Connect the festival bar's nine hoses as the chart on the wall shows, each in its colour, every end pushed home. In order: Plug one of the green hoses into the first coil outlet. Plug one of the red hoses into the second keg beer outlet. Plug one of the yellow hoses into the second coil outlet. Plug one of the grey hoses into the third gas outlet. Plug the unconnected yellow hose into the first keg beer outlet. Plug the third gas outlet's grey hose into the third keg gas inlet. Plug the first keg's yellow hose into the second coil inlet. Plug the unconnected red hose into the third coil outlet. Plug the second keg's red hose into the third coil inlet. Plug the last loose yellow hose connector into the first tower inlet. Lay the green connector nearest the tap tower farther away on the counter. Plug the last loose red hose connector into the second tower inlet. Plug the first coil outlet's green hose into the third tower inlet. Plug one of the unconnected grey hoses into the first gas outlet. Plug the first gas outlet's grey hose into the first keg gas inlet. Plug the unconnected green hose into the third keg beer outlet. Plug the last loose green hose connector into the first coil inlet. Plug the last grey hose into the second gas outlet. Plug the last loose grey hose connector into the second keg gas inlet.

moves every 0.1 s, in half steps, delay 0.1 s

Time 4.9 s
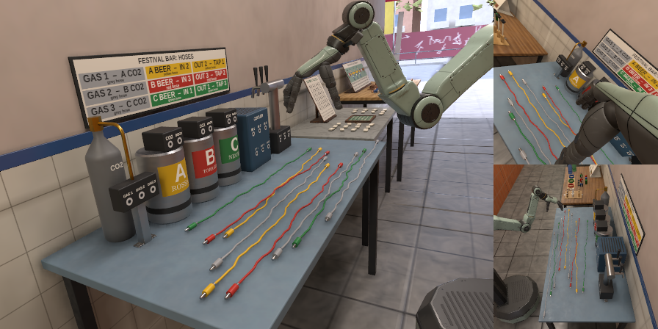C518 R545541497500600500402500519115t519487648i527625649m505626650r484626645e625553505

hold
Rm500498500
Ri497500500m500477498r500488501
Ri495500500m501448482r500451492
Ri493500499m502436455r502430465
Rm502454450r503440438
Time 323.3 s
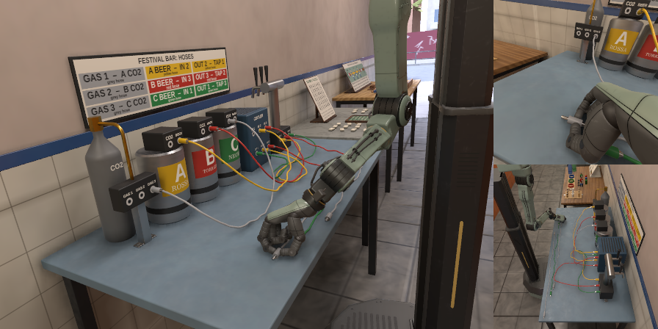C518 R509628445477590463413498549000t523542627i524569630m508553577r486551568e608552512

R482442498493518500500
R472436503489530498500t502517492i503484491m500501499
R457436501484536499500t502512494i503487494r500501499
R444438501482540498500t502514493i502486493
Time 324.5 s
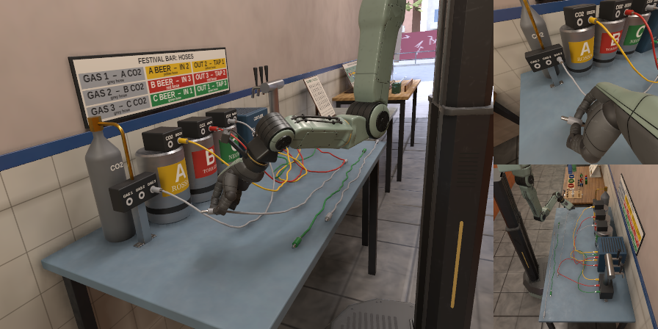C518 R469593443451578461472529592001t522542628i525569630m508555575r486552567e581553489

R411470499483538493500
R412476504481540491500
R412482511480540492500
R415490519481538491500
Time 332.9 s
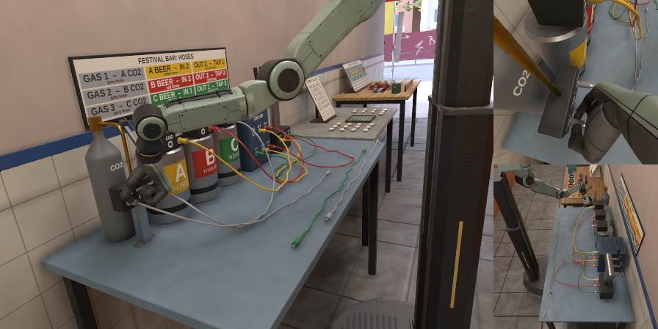C518 R414590462432572486547557567001t520542628i524569632m508555575r486552567e521518474

R505498497t503517491i503483489
R503498498t501506497i501494497
R502498499t500499500i499500500
R502496499
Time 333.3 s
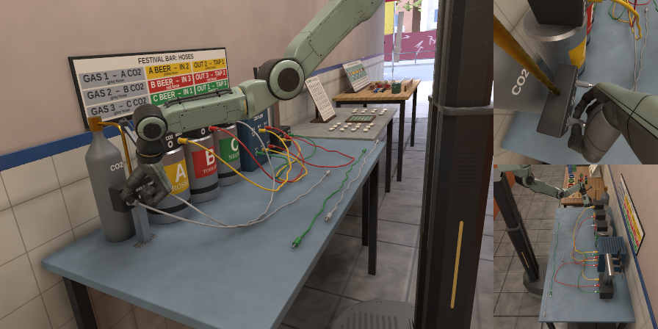C518 R414590462433573486548557567001t520542628i527570632m508555575r486552567e521518473

R506496498t500498500i499500499
R510494497i500500499
R516488498t500497500i500502499
R522482499t500495500i499506499m500499504r500499504
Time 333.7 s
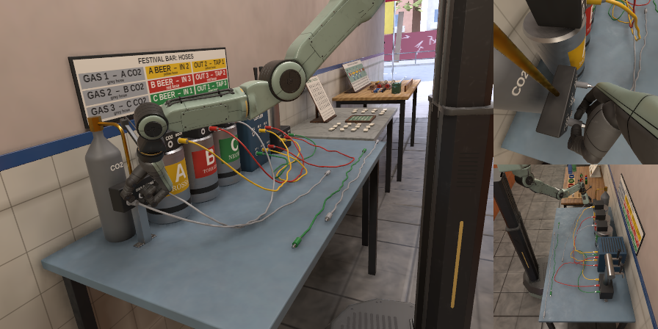C518 R415589462433573486547557567003t520541628i524572632m508555575r486552567e522519474

R529476499t501497500i499506498m500499507r500497507
R536476502498500501500t502499500i500503499m500500507r500497509
R543474499496498501500m500500507r500498508
R551472493494496502500i500498500m500500506
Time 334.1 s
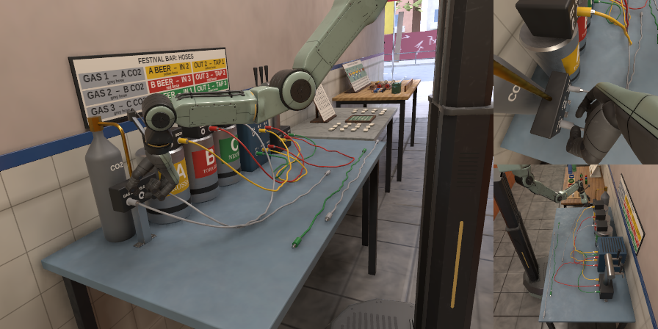C518 R421584462432572485547558566009t521537628i523577630m508554581r486549574e529526475

R557470491492494503500i500499500m500499506r500500503
R563472495489492505500
R565474498485490506500
R567474501483490507500
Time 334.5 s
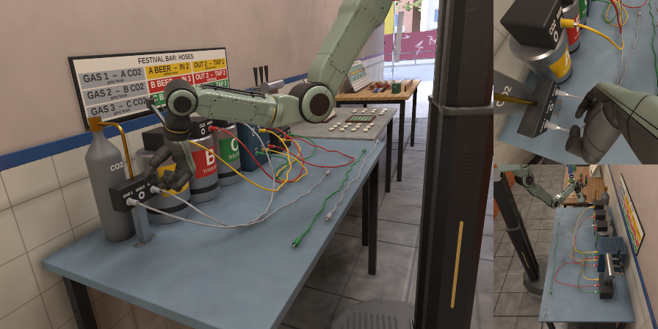C518 R433578460431569478543563565008t522537628i524576630m508553589r486548579e541537479

R572474508480488507500
R576476514479486508500
R582476522477484509500
R590476537475482510500
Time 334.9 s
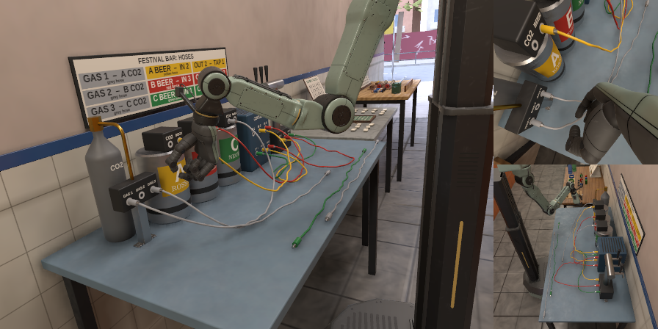C518 R449571461430561462533574558008t522537628i524576630m508553589r486548579e557546487

R595478547475480510500
R594480556480476510500
R590482561490470510500
R584486566498464511500
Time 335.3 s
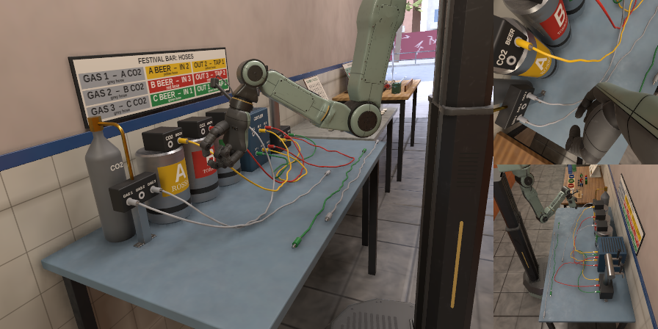C518 R470566470434548443520585549008t522537628i524576630m508553589r486548579e580553497

R576490566505462511500
R570492568510462510500
R568494567515462511500
R564496570518462512500
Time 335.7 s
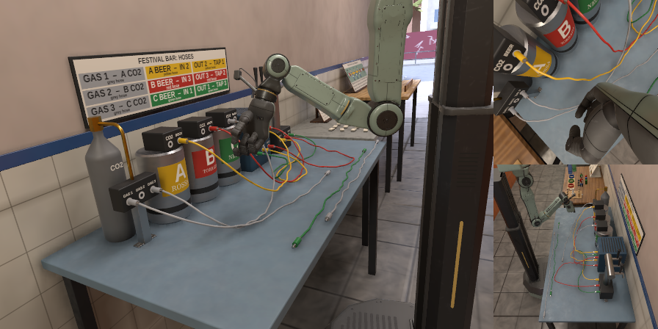C518 R488563484448545427499585553008t522537628i524576630m508553589r486548579e596554499

R562498569520464510500
R560500570521464512500
R560500570524466513500
R557502570528468512500
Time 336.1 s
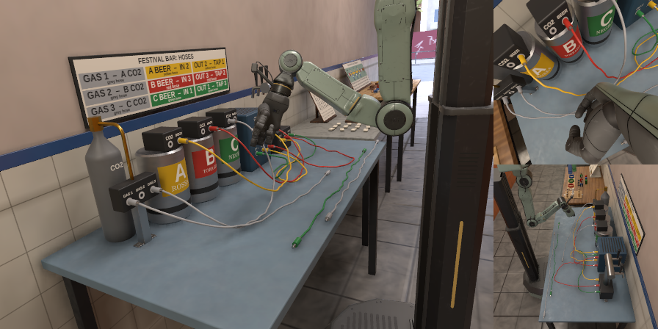C518 R502562499465552422475575561008t522537628i524576630m508553589r486548579e603554495

R554504569530468511500
R554506569529468509500
R553508570530468508500
R553510570533470508500
